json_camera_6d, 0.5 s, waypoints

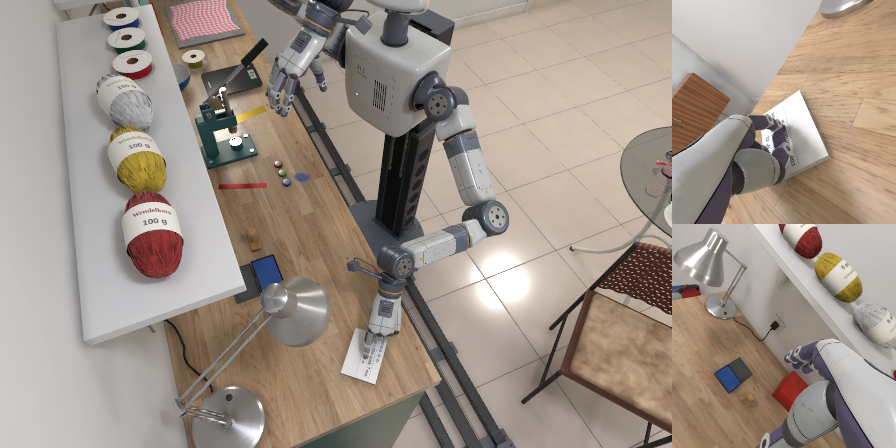R -71 -271 959, -1 60 80, -72 55 -42, 96, tips 15 -12 123, 21 106 124, 4 106 125, -13 107 122, -28 104 102. L 104 290 1173, -2 63 78, 22 -75 62, 0, tips 32 -78 94, 29 -110 121, 6 -40 64, -10 -38 59, -22 -37 54. Base. Camera 1135, 0 -58 -81
{"right": {"position": [-0.071, -0.271, 0.959], "rotation": [0.695, 0.583, -0.422, -0.719, 0.553, -0.420], "gripper": 0.096, "thumb": [0.015, -0.012, 0.123], "index": [0.021, 0.106, 0.124], "middle": [0.004, 0.106, 0.125], "ring": [-0.013, 0.107, 0.122], "little": [-0.028, 0.104, 0.102]}, "left": {"position": [0.104, 0.290, 1.173], "rotation": [-0.975, -0.183, 0.125, 0.221, -0.754, 0.618], "gripper": 0.000, "thumb": [0.032, -0.078, 0.094], "index": [0.029, -0.110, 0.121], "middle": [0.006, -0.040, 0.064], "ring": [-0.010, -0.038, 0.059], "little": [-0.022, -0.037, 0.054]}, "base": [0.000, 0.000, 0.000]}

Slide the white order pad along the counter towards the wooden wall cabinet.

{"right": {"position": [-0.071, -0.270, 0.959], "rotation": [0.695, 0.583, -0.421, -0.719, 0.554, -0.419], "gripper": 0.096, "thumb": [0.015, -0.012, 0.123], "index": [0.021, 0.106, 0.124], "middle": [0.004, 0.106, 0.125], "ring": [-0.013, 0.107, 0.122], "little": [-0.028, 0.104, 0.102]}, "left": {"position": [0.117, 0.313, 1.160], "rotation": [-0.978, -0.170, 0.117, 0.206, -0.759, 0.618], "gripper": 0.000, "thumb": [0.033, -0.078, 0.094], "index": [0.027, -0.108, 0.122], "middle": [0.006, -0.040, 0.064], "ring": [-0.010, -0.038, 0.058], "little": [-0.022, -0.037, 0.055]}, "base": [0.000, 0.000, 0.000]}
